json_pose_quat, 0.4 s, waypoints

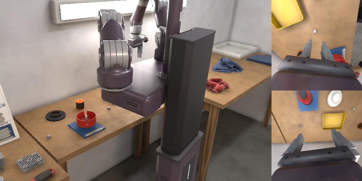R 411 -411 1056, -1 2 -100, 0 100 2, 94. L 391 -120 906, -1 2 -100, -80 60 2, 34. Base. Camera -506 846 1558, 53 -74 -43, -80 -59 4
{"right": {"position": [0.411, -0.411, 1.056], "rotation": [0.003, 0.001, -1.000, -0.010], "gripper": 0.094}, "left": {"position": [0.391, -0.120, 0.906], "rotation": [0.000, -0.450, 0.893, 0.011], "gripper": 0.034}, "base": [0.000, 0.000, 0.000]}

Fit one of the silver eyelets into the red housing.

{"right": {"position": [0.420, -0.451, 1.056], "rotation": [0.003, 0.001, -1.000, -0.004]}, "left": {"position": [0.388, -0.139, 0.877], "rotation": [-0.003, -0.496, 0.868, 0.006]}}
